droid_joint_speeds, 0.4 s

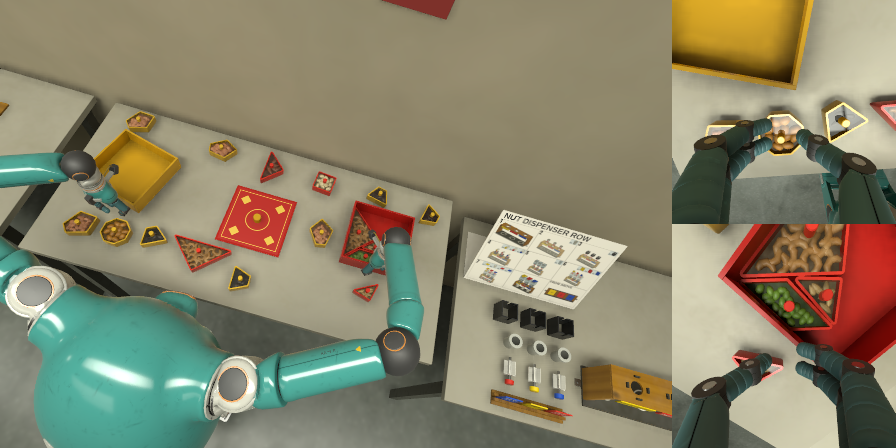R joints 119 86 -115 88 110 -68 55, 514 -431 87, 4 0 -100, 81 -59 3, 25, tips 0 -22 145, 12 21 146, -12 20 146. L joints 113 106 -98 132 -80 76 -43, 348 348 106, 1 0 -100, 0 -100 0, 26, tips 0 22 146, 12 -21 146, -12 -20 146. Torso joints 442. Base. Camera 42 -315 1208, 44 4 -89, 37 -92 14

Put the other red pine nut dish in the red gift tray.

[-0.01, 0.38, -0.04, 0.49, -0.21, 0.00, 0.42, 0.80, 0.000, 0.000, 0.000, 0.000, 0.000, 0.000, 0.000, 0.000, 0.000, 0.00, 0.00, 0.00, 0.00, 0.00, 0.00, 0.00, 0.79, 0.000, 0.000, 0.000, 0.000, 0.000, 0.000, 0.000, 0.000, 0.000, 0.000, 0.000, 0.000, 0.000]
